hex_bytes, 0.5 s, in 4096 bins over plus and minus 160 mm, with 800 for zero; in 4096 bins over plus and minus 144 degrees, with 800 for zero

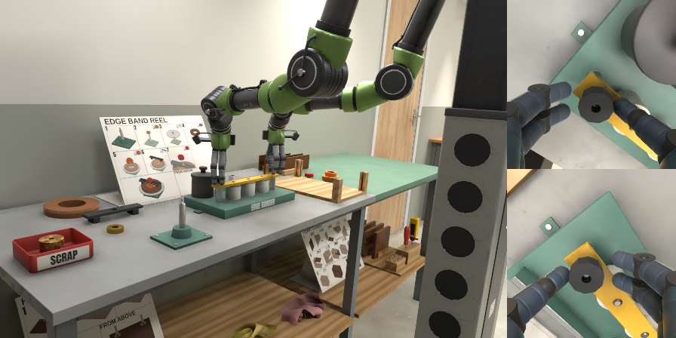R 86 272 1407, 2 100 -3, 30 -3 -95, 39, tips 0 -29 145, 12 27 146, -12 27 147. L -87 272 1212, 1 100 -3, 8 3 100, 39, tips 0 29 145, 12 -27 147, -12 -27 146. Base. Camera 380, 1 19 98, 100 -5 0

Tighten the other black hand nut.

80B7EC80A808804766B148008008008008008008008008008058118087F9802766B1D800800800800800800800800800800800800
